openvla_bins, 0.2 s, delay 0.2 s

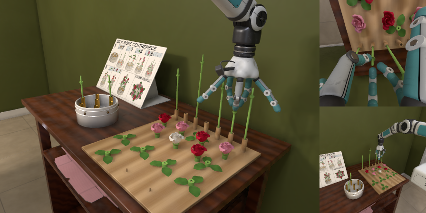R 238 -8 742, -3 93 37, 31 -34 89, 20, tips 0 -18 147, 108 -35 134, 10 14 147, -11 15 146, -112 -36 129. Base. Camera 418, 3 -93 -37

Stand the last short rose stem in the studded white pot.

128 128 128 128 128 128 10 128 130 128 128 128 128 126 126 128 129 125 128 128 128 128 128 128 128
